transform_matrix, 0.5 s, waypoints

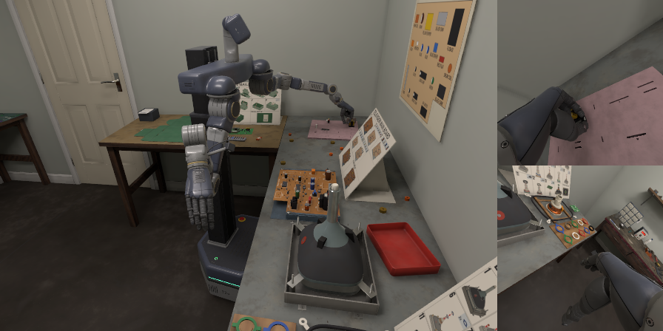R 201 -601 919, 0 0 -100, 50 -86 0, 96, tips 15 -12 123, 21 106 124, 4 106 125, -13 107 122, -28 104 102. L 479 671 795, 0 0 -100, -95 -32 0, 2, tips 15 -35 124, 16 -59 125, 6 -44 64, -10 -41 57, -22 -41 52. Base. Camera 607 -1210 1443, -36 81 -46, 93 37 -6
right matrix: 0.865 0.502 0.002 0.201 0.502 -0.865 0.000 -0.601 0.002 0.001 -1.000 0.919; gripper: 0.096; thumb: 0.015 -0.012 0.123; index: 0.021 0.106 0.124; middle: 0.004 0.106 0.125; ring: -0.013 0.107 0.122; little: -0.028 0.104 0.102
left matrix: 0.321 -0.947 0.000 0.479 -0.947 -0.321 0.002 0.671 -0.002 0.000 -1.000 0.795; gripper: 0.002; thumb: 0.015 -0.035 0.124; index: 0.016 -0.059 0.125; middle: 0.006 -0.044 0.064; ring: -0.010 -0.041 0.057; little: -0.022 -0.041 0.052
base: 0.000 0.000 0.000

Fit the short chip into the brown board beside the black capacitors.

right matrix: 0.865 0.502 0.002 0.201 0.502 -0.865 0.001 -0.601 0.002 0.000 -1.000 0.919
left matrix: 0.259 -0.966 -0.002 0.475 -0.966 -0.259 0.001 0.655 -0.002 0.002 -1.000 0.804; gripper: 0.000; thumb: 0.016 -0.044 0.122; index: 0.018 -0.050 0.122; middle: 0.006 -0.045 0.063; ring: -0.011 -0.042 0.056; little: -0.022 -0.042 0.051
